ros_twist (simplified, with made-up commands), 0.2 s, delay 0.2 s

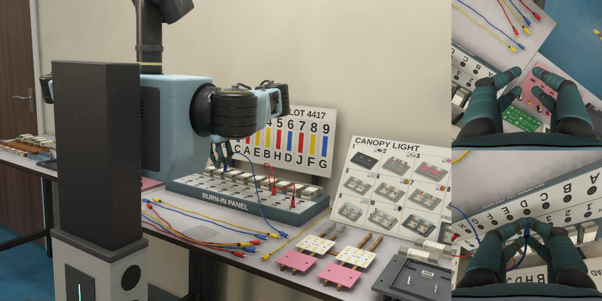R 488 93 149, 19 -7 -98, 34 94 0, 0, tips 19 -5 130, 19 5 132, -19 7 131, -19 -9 132. L 364 350 234, -17 -12 -98, -57 82 0, 16, tips 19 16 131, 19 -16 131, -19 -16 131, -19 16 131. Base. Camera -658 -723 504, 80 56 -22, 58 -82 3

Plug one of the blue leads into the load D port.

right_twist: {linear: {x: -0.002, y: 0.001, z: -0.002}, angular: {x: -0.01, y: 0.01, z: 0.01}}
right_gripper: {position: 0.000}
right_thumb: {thumb_x: 0.000, thumb_y: 0.000, thumb_z: 0.000}
right_index: {index_x: 0.000, index_y: 0.000, index_z: 0.000}
right_middle: {middle_x: 0.000, middle_y: 0.000, middle_z: 0.000}
right_ring: {ring_x: 0.000, ring_y: 0.000, ring_z: 0.000}
left_twist: {linear: {x: 0.000, y: 0.000, z: 0.000}, angular: {x: 0.00, y: 0.00, z: 0.00}}
left_gripper: {position: 0.016}
left_thumb: {thumb_x: 0.000, thumb_y: 0.000, thumb_z: 0.000}
left_index: {index_x: 0.000, index_y: 0.000, index_z: 0.000}
left_middle: {middle_x: 0.000, middle_y: 0.000, middle_z: 0.000}
left_ring: {ring_x: 0.000, ring_y: 0.000, ring_z: 0.000}
cmd_vel: {linear: {x: 0.000, y: 0.000}, angular: {z: 0.00}}
